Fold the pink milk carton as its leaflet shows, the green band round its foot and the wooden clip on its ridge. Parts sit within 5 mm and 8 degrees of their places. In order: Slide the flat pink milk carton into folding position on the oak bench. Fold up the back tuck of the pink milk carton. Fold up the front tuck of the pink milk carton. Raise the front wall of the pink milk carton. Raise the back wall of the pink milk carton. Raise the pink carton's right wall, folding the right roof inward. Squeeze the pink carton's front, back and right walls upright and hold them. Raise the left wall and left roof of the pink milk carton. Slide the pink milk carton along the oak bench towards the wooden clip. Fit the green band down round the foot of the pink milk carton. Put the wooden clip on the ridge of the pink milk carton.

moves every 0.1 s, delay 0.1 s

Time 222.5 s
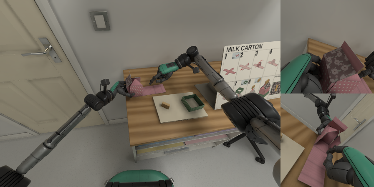C548 R531601364476597498403476492000t532578594i529609621m505540564r490538559l478537555e578563289 L488601352587542524526500404044t516492618i515410625m507457573r490459565l478461559e406591246 E498541

Rt499486514i496500501m500500502
Rt495463528i491498502m500501505r500500502
Rt489427528i490496502m501502507r500501505l501501501
Rt487432516i492496502m501503508l501501503
Rt488449501i495498501
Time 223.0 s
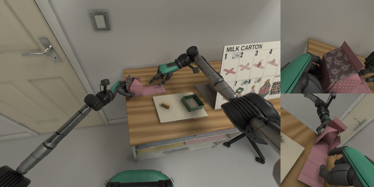C548 R531601364476597498403476492035t525525627i519607623m506541570r490538562l478538556e578563289 L488601352587542524526500404044t516492618i515410625m507457573r490459565l478461559e406591246 E498541

Rt492475495r500501502
Rm500501501l500500501
Rl500501501
R500499499500499499500t500508501i500495501r500501502l500501502
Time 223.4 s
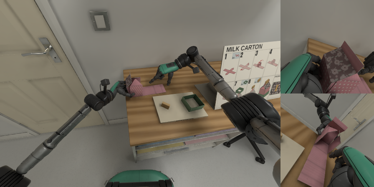C548 R531601364476597498403476492071t515488623i515606624m506543574r490539565l478538558e578563289 L488601352587542524526500404044t516492618i515410625m507457573r490459565l478461559e406591246 E498541

R501499499501497497500t500515502i499490502
R502499498501495494500t500515499i499488501
R503500497501493491500t500512492i500487495
R503503497501493491500t500511486i500489491
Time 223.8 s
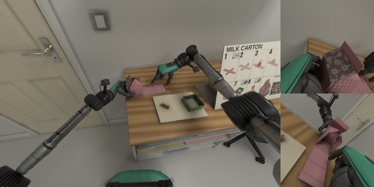C548 R532601363482598498403481486050t515504624i515593625m506544574r490540566l478539560e577561291 L488601352587542524526500404044t516492618i515410625m507457573r490459565l478461559e406591246 E498541

R502507498501495493500t501510485i501489484
R500511499t501510489i501489487
R500512500t501512495i501489493
R500512500t500508498i501490498
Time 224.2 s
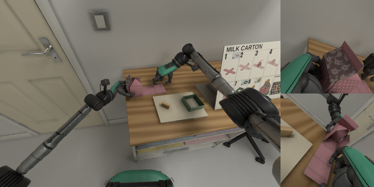C548 R533605362490599498403490480027t516518607i516577609m506544574r490540566l478539560e576561291 L488601352587542524526500404044t516492618i515410625m507457573r490459565l478461559e406591246 E498541

R500508500t501503500i501494500
R500505499i500496500
Rt500499500i500498500
Rt500501500
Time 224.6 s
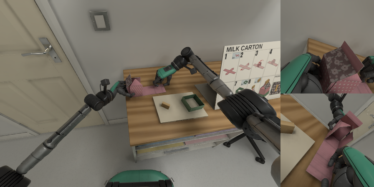C548 R533608362490599498402489481018t517523607i517568608m506544574r490540566l478539560e576562291 L488601352587542524526500404044t516492618i515410625m507457573r490459565l478461559e406591246 E498541

Rt499500499i500498499l501500499
Rt500504499i501495498m500500498r500500498l501500498
R500500500t500501500i500500499m500500501r499500500l501500500
Rt500503500i500499500m499500500r500500499l500500499
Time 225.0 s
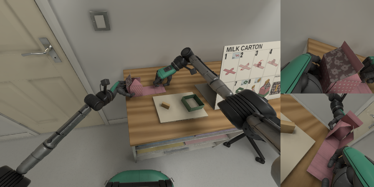C548 R533608362490599498402489481014t517526606i518566607m506544574r490540566l479539559e576562291 L488601352587542524526500404044t516492618i515410625m507457573r490459565l478461559e406591246 E498541

Rt500501500i499503501m500500501r500500501l500500501
Ri500502501
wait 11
Lt500496500i500504501m500500499
Lt500494500i500506501m500500497r500500498l501500498
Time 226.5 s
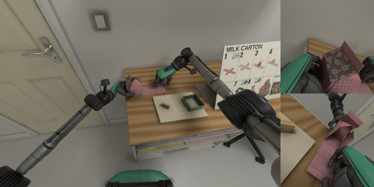C548 R533608362490599498402489481014t517527606i517568608m506544574r490540566l479539560e575562291 L488601352587542524526500404044t516492618i515410625m507457573r490459565l478461559e406591246 E498541

Lt500494499i500507500r500500497
Li500505500m500500497l501500497
Lm500500497r500500497
Lm500500497r500500497l500500498
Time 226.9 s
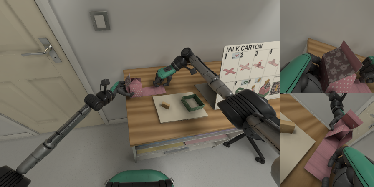C548 R533608362490599498402489481014t517527606i517568608m506544574r490540566l479539560e575562291 L488601352587542524526500404036t516487617i515415626m507456570r490460562l479461556e406591246 E498541

Lm500500497l500499498
Lr500499498
Lm500499498l500499499
Ll500499499
Lr500499499
R497499498e503498500
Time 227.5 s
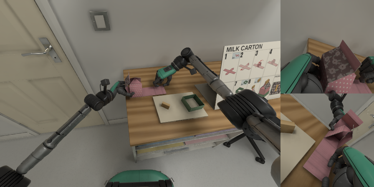C548 R533608362490599498402489481014t517527606i517568608m506544574r490540566l479539560e575562291 L488601352587542524526500404036t516486617i515415626m507455565r490459559l478459553e406591246 E498541

R490499495500501500500
R481499491500502500500
R474499487500504500500
R470498486500504500500
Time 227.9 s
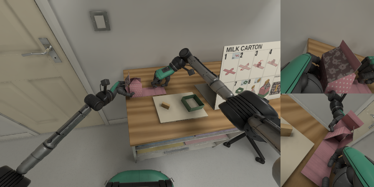C548 R527608360490599498402490483014t517527606i517568608m506544574r490540566l479539560e577565289 L488601352587542524526500404036t516486617i515415626m507455565r490458558l478459553e406591246 E498541

R471500485500504500500
R476502488500503500500
R487504494
R495504498
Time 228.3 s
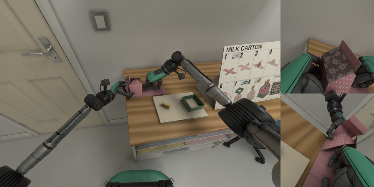C548 R516608355490600499401490488014t517527606i517568608m506544574r490540566l479539560e577568287 L488601352587542524526500404036t516486617i515415626m507455565r490458558l478459553e406591246 E498541

hold
hold
hold
hold
R500502500
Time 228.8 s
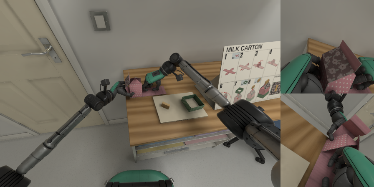C548 R516609355490600499401490488014t517527606i517568608m506544574r490540566l479539560e577569287 L488601352587542524526500404036t516486617i515415626m507455565r490458558l478459553e406591246 E498541

R500503499500501501500
R500504499
R501504500
R500504500
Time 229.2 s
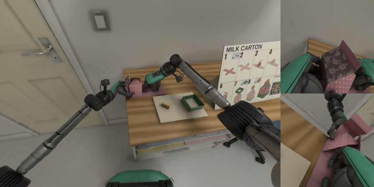C548 R516611355489599499401489489014t517527606i517568608m506544574r490540566l479539560e577569286 L488601352587542524526500404036t515486617i515415626m507455565r490458558l478459553e406591246 E498541

R500503499
R500500500
Rt501499501
hold
